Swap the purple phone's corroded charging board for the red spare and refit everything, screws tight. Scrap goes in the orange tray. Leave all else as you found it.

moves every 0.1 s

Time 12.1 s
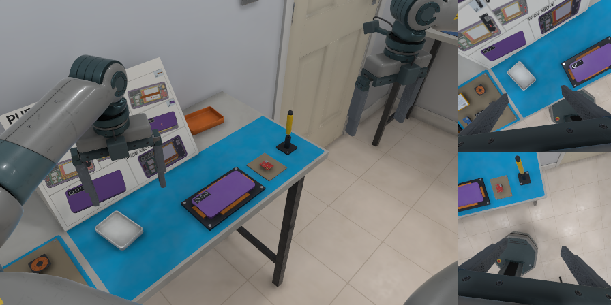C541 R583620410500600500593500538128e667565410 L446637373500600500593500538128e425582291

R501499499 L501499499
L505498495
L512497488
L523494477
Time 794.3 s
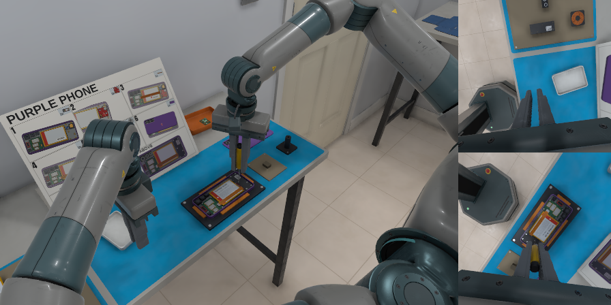C541 R505657412500600500410500543014e575563454 L452654354500600500431500573013e450602271

R501505500500524500500
hold
hold
hold
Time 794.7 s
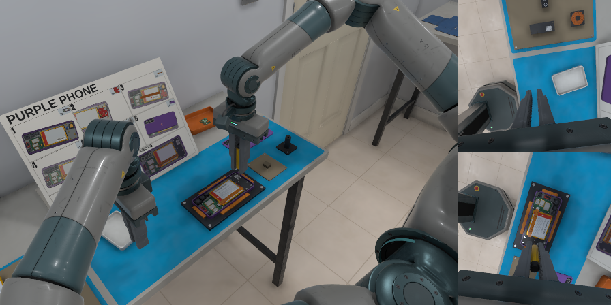C541 R505657412500600500420500560014e574561453 L452654354500600500431500573013e450602271

R501501500500499501500
R502497500500494501500
R502496500500473501500
R502496500500451500500
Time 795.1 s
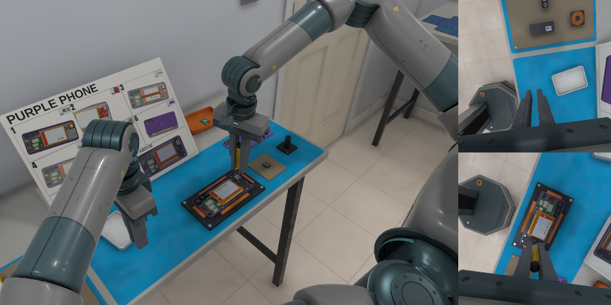C541 R505657412500600500411500545014e575562453 L452654354500600500431500573013e450602271

R502497500500434500500
R502499500500429500500
R502499500500427500500
R502500500500427500500
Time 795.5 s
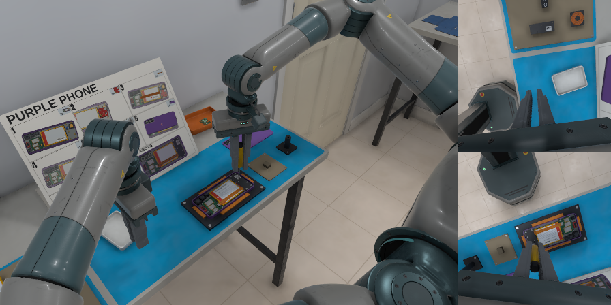C541 R505656412500600500407500462014e575570458 L452654354500600500431500573013e450602271

R502499500500426500500e497521509
R502500500500426500500
R501499501500428501500
R502500500500429501500
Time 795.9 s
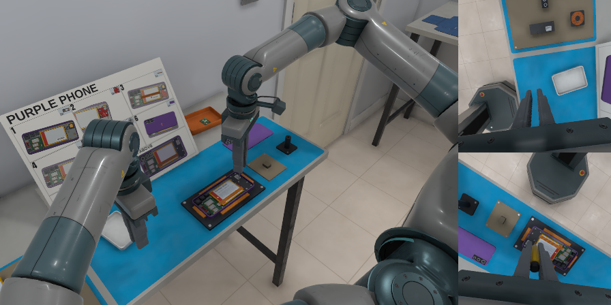C541 R505656413500600500470500404014e574577462 L452654354500600500431500573013e450602271

R501499501500430501500
R502500501500430500500
R501500501501430500500e496517503
R501500500500430500500
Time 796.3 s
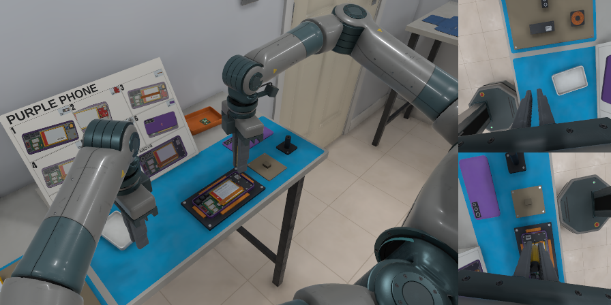C541 R505656413500600500552500415014e574583464 L452654354500600500431500573013e450602271

R501499500500430500500
R501499500500430500500
R501499500500430500500e496514501
R501500500501430500500
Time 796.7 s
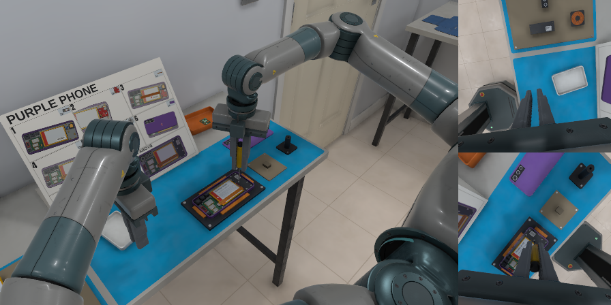C541 R505656413500600500599500483014e573589465 L452654354500600500431500573013e450602271

R500499500501430500500
R501500500500430500500
R501499500500430500500e497510500
R501499500500430500500
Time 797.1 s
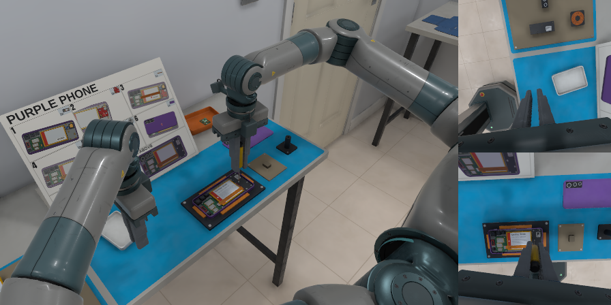C541 R505656413500600500578500563014e572593466 L452654354500600500431500573013e450602271

R501499499501430500500
R501499499500430500500
R501501499500437500500
R501505500500458500500
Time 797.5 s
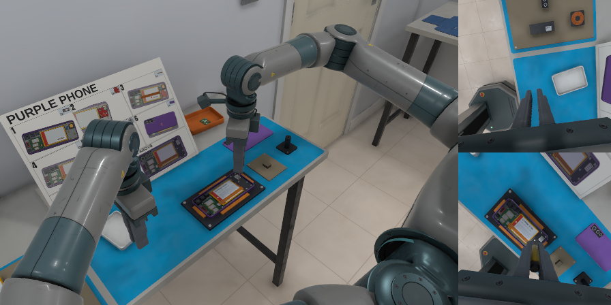C541 R505657413500600500509500600014e571596466 L452654354500600500431500573013e450602271

R501508500501487500500e500499500
R502506500501522500500e502483498
R502506501500549500500e503480498
R502506501500565500500e503486499
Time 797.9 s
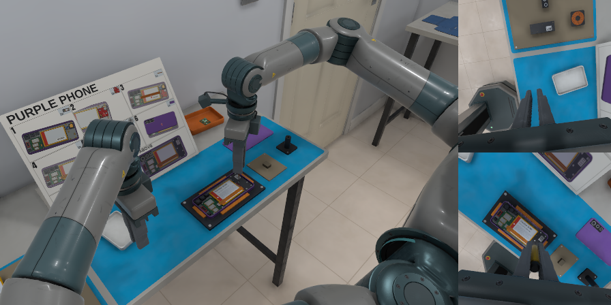C541 R505657413499600500535500594014e572592465 L452654354500600500431500573013e450602271

R502506501499570500500e502490499
R502506501500572500500
R502506501500572500500
R502506500500572500500
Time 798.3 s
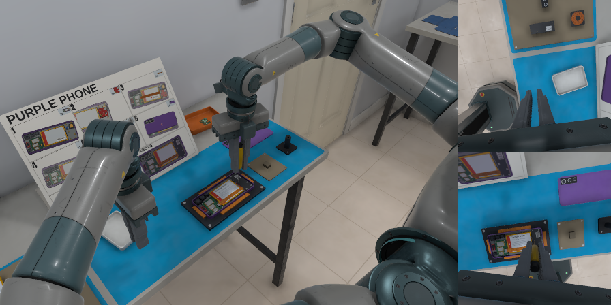C541 R505657413500600500593500536014e573587465 L452654354500600500431500573013e450602271

R502506500500571500500e501490497
R503506500500571500500e501489497
R503506500499572500500e502488497
R503506500499572500500e501487496
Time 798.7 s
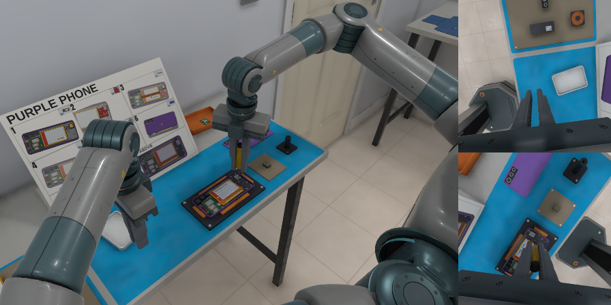C541 R505657413499600500588501453014e573582463 L452654354500600500431500573013e450602271

R503506499499572500500
R502506499500572500500
R502506499500571500500
R502506499500572500500
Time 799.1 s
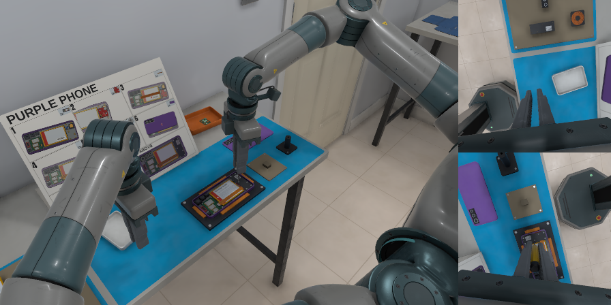C541 R505657413499600500523501403014e574577461 L452654354500600500431500573013e450602271

R502506499499573500500e499485492
R502506499499575500500e499483490
R501506499499575500500e499481488
R501506499500575500500
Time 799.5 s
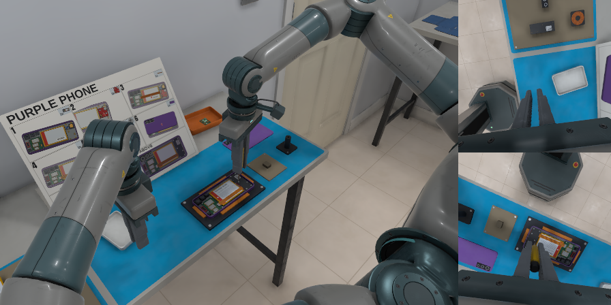C541 R505657413499600500439500421014e575570458 L452654354500600500431500573013e450602271

R501506499500575500500
R501506499500575500500
R501506499499575500500
R501506500499575500500
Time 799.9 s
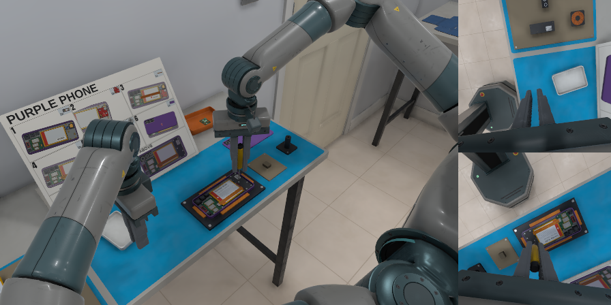C541 R505657412500600500400500498014e575562453 L452654354500600500431500573013e450602271

R501506500499575500500e497477479
R501506500500562500500e496480480
R501506500500538500500
R501506500500517500500
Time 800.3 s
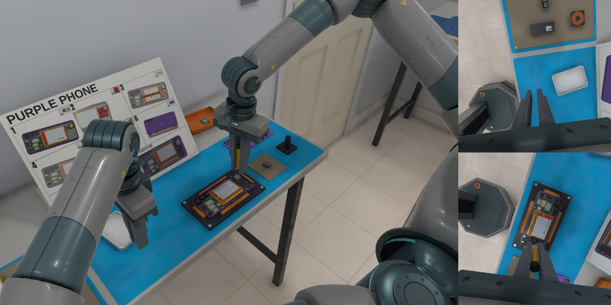C541 R505657413500600500419500559014e574554447 L452654354500600500431500573013e450602271

hold
hold
hold
R501501499500500500500
R501497499500495500500
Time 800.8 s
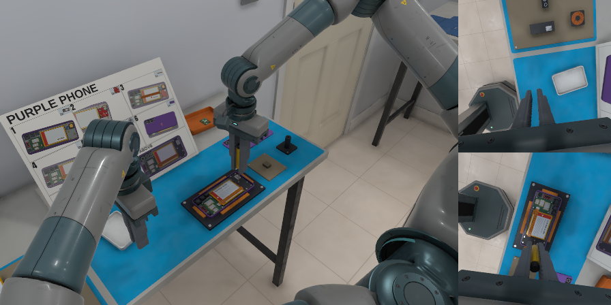C541 R505657413500600500420500560014e574554446 L452654354500600500431500573013e450602271

R502496499500474500500
R502496500500451501500
R503497500500434501500
R503499500500428500500
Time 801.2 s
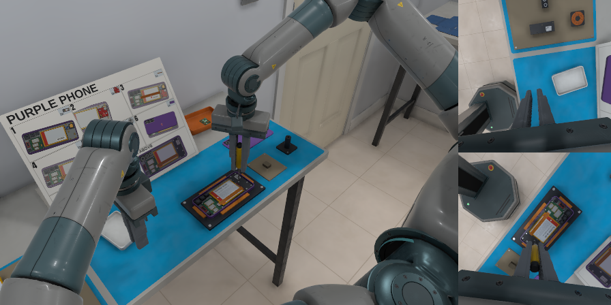C541 R505656412500600500401500517014e575558451 L452654354500600500431500573013e450602271

R502499500500427500500
R501500500500427500500
R501499501500427500500
R502500501500427500500e498524512
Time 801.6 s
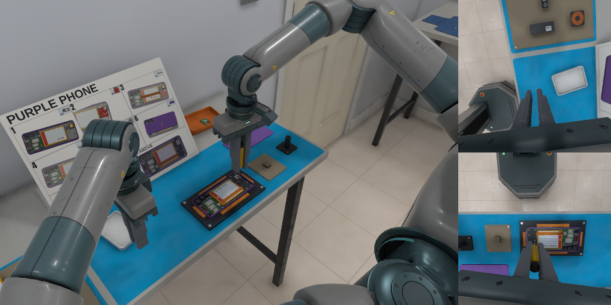C541 R505656412500600500425500434014e575567457 L452654354500600500431500573013e450602271

R502500501500427500500
R502500501500427500500
R501499500500427500500
R501499500500428500500e497520508
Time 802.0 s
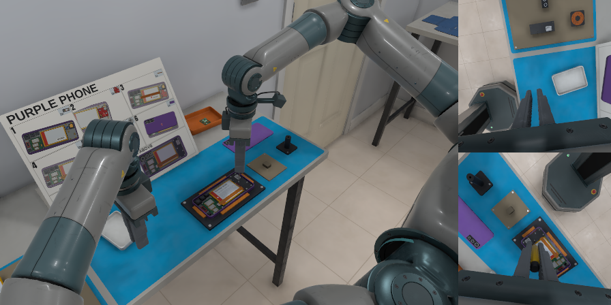C541 R505656413500600500503500400014e574575461 L452654354500600500431500573013e450602271

R501499500500429500500
R501499501500430500500
R502500500500430500500
R501500501500430500500e497517504
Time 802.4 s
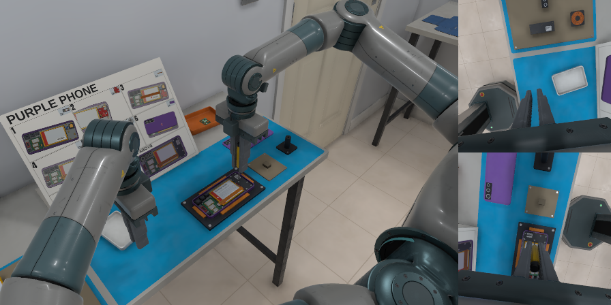C541 R505656413500600500578500437014e574581463 L452654354500600500431500573013e450602271

R501500500500430500500
R501499500500430500500
R500499500500430500500
R501499500500430500500
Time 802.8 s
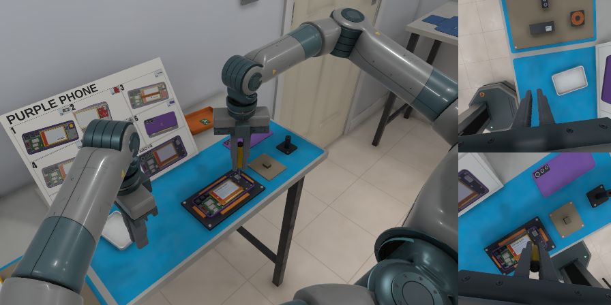C541 R505656413500600500599500517014e573587465 L452654354500600500431500573013e450602271

R501500500500430500500e497512501
R501500499501430500500
R501500499501430500500
R501499499501430500500
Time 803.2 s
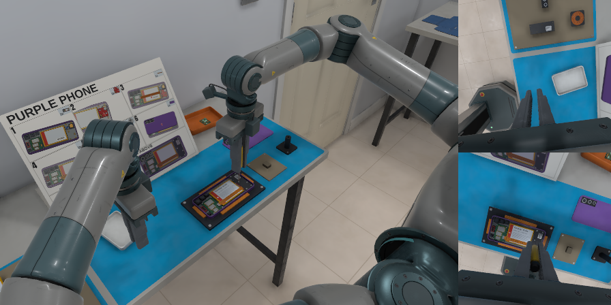C541 R505657413500600500552500585014e572591465 L452654354500600500431500573013e450602271

R501501500500439500500
R501505500500461500500
R501508500500491500500
R501506500500525500500
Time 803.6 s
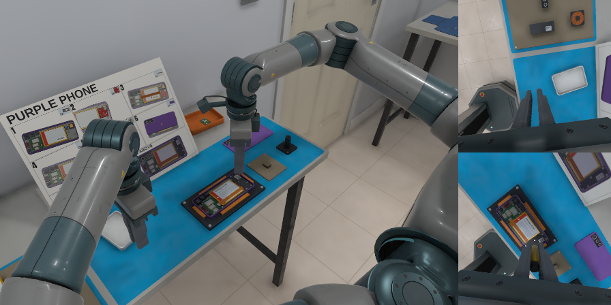C541 R505657413500600500502500600014e571594465 L452654354500600500431500573013e450602271

R501506500500551500500e501496500
R501506501500566500500e502493500
R502506501500571500500e503491500
R502506501500572501500
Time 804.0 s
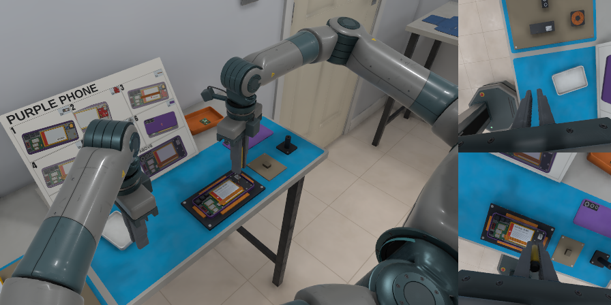C541 R505657413500600500564500577014e572591465 L452654354500600500431500573013e450602271

R502506500500571501500
R502506500500571500500
R502506500500572500500
R502506500499572500500e501488497
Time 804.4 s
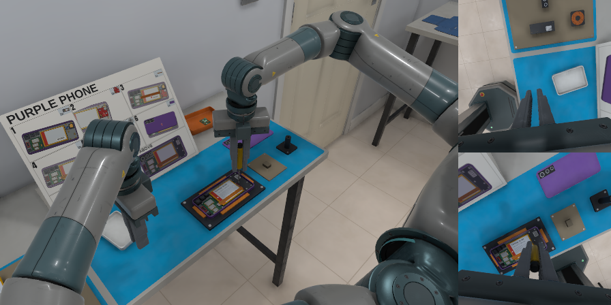C541 R505657413500600500600500502014e573587464 L452654354500600500431500573013e450602271

R502506500500572500500
R502506500500571500500
R502506500500572500500
R502506500500572501500
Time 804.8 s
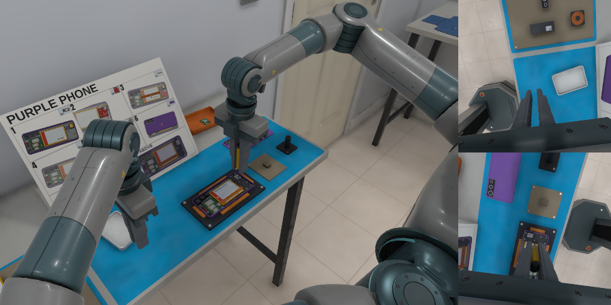C541 R505657413500600500568500426014e573582463 L452654354500600500431500573013e450602271

R502506499500572501500
R502506499500571500500e500486494
R502506499500571500500e500484493
R502506499499572500500e500483492
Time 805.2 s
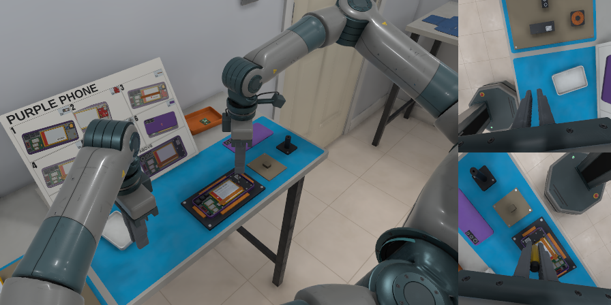C541 R505657413500600500489500401014e574576461 L452654354500600500431500573013e450602271

R502506499500574500500
R501506499500575500500
R501506499500575500500
R501505499499575500500
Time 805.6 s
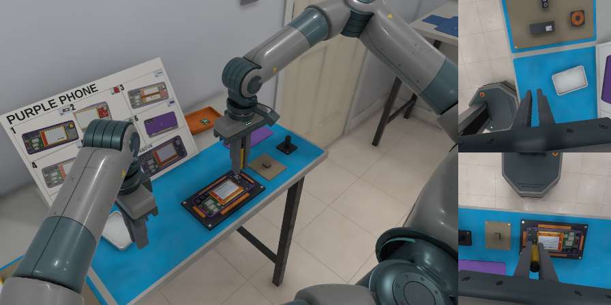C541 R505657412500600501416500445014e574569457 L452654354500600500431500573013e450602271

R501505500499575500500e499480486
R501505500499575500500
R501505500500575500500
R501505500500562500500
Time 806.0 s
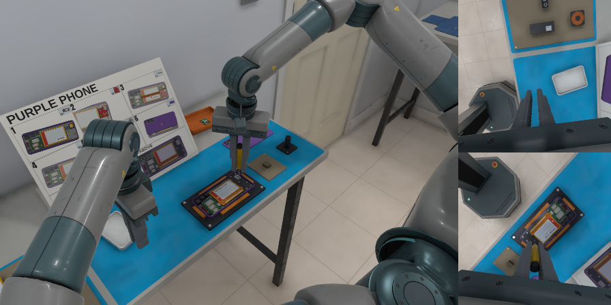C541 R505657413500600500405500531014e575560452 L452654354500600500431500573013e450602271

R501505500500538500500
R501505500500517500500
hold
hold
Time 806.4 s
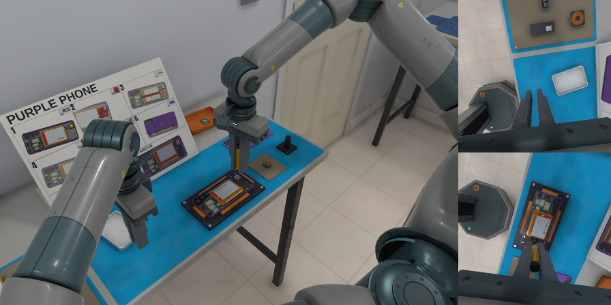C541 R505657413500600500420500560014e574557449 L452654354500600500431500573013e450602271

hold
R501501500500500500500
R502497500500495500500
R502496499500474500500
R502496499499451501500
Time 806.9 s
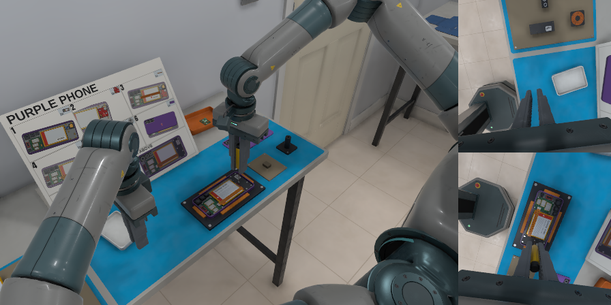C541 R505657412500600501415500553014e575558450 L451654354500600500431500573013e450602271

R502497500499434500500
R502499501500428500500
R502499501500427500500
R502500500500427500500
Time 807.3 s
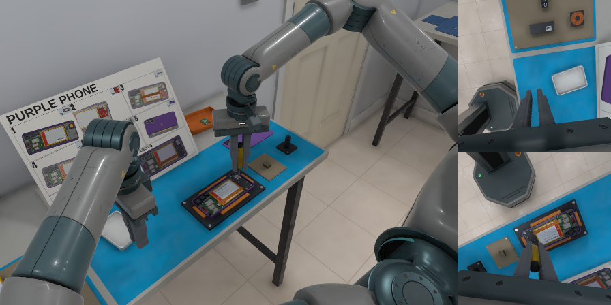C541 R505656413500600500404500473014e575566456 L452654355500600500431500573013e450602271

R502499499500427500500e498522511
R502499500500427501500
R502499500500428501500
R502500501500429500500
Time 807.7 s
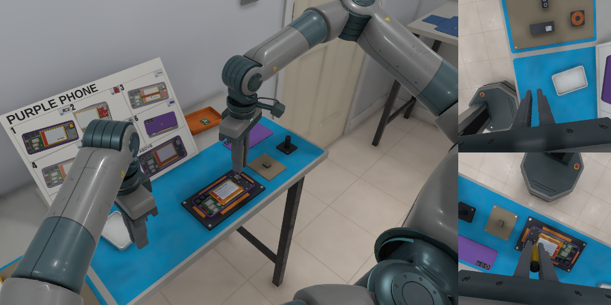C541 R505656412500600500460500408014e575574460 L452654354500600500431500573013e450602271

R501500501500429500500
R501500501500430500500e497519506
R501499500500430500500
R501499500500430500500
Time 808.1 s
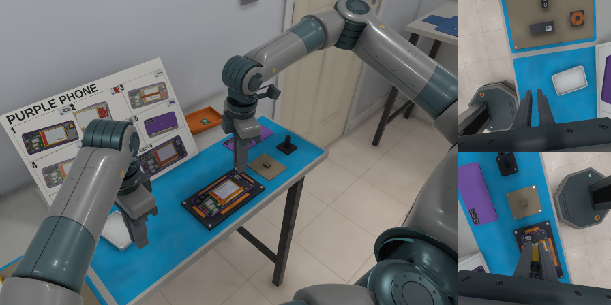C541 R505656413500600500543500410014e574580463 L452654354500600500431500573013e450602271

R501500500500430500500
R501500501500430500500
R501500501500430500500e497516503
R501499500500430500500
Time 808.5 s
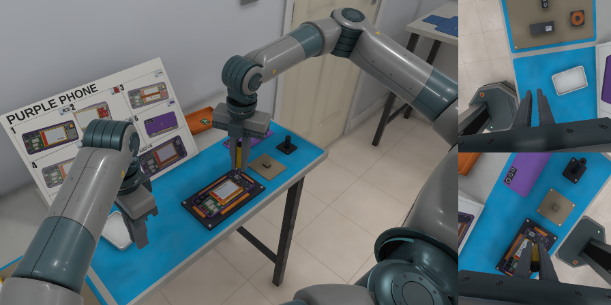C541 R505656413500600500596500472014e573586465 L452654354500600500431500573013e450602271

R501499499500430500500
R501499499501430500500
R501499500501430500500e496512500
R501500500501430500500
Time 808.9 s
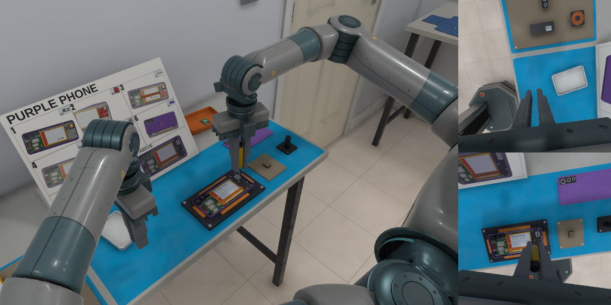C541 R505656413500600500584500554014e572591465 L452654354500600500431500573013e450602271

R500499500500430500500
R501500499500430500500
R501501499500437500500e497511500
R501505499500458500500
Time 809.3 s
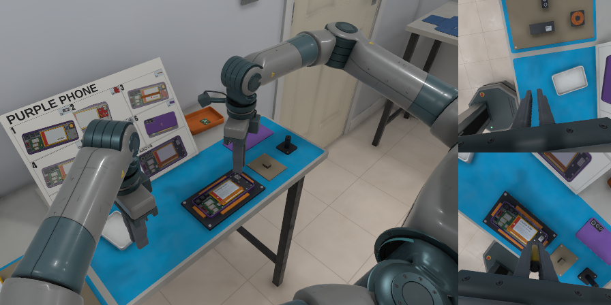C541 R505657413500600500517500599014e571595465 L452654354500600500431500573013e450602271

R502507500500487500500
R502506500500522500500
R502506501500549500500
R502506501500565500500e500495499
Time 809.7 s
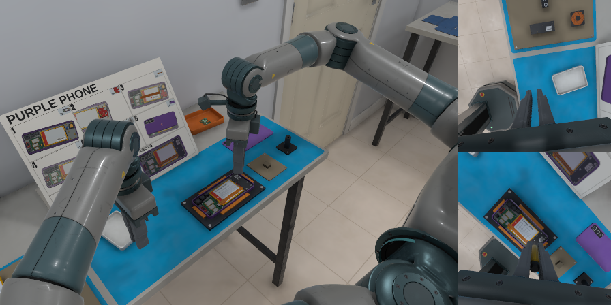C541 R505657413499600500526500597014e571595465 L452654354500600500431500573013e450602271

R502506501499570500500e501492499
R502506501499571500500
R502506501499572500500
R503506500500572500500
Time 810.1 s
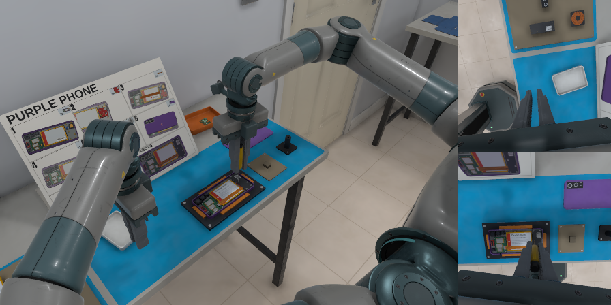C541 R505657413499600500589501545014e572591465 L452654354500600500431500573013e450602271

R503506500500572500500
R503506500500571500500e501490498
R502506499499571500500e501491498
R502506499499572500500e501489497
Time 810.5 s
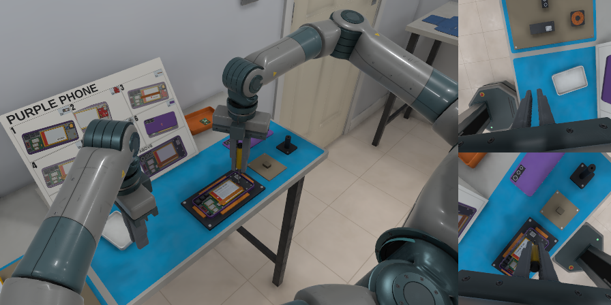C541 R505657413499600501593501463014e573587465 L452654354500600500431500573013e450602271

R502506499499572500500e500489496
R502506499499572500500
R502506499499571500500
R502506499499571500500
